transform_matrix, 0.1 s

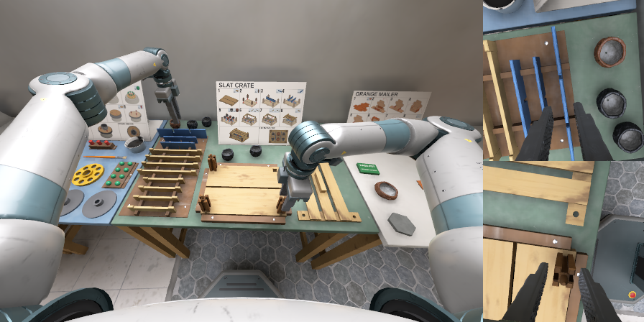R 386 -143 97, 1 0 -100, -100 3 -1, 44. L 810 316 123, 0 0 -100, 100 -3 0, 30. Base. Head 0 49. Camera 135 0 584, 66 0 -75, 0 -100 0
right matrix: -0.032 -0.999 0.006 0.386 -0.999 0.032 0.000 -0.143 0.000 -0.006 -1.000 0.097; gripper: 0.044
left matrix: 0.029 1.000 -0.001 0.810 1.000 -0.029 0.001 0.316 0.001 -0.001 -1.000 0.123; gripper: 0.030
base: 0.000 0.000 0.000
head: 0.000 0.850

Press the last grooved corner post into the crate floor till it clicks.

right matrix: -0.032 -0.999 0.005 0.396 -0.999 0.032 -0.001 -0.150 0.001 -0.005 -1.000 0.153
base: 0.000 0.000 -0.001
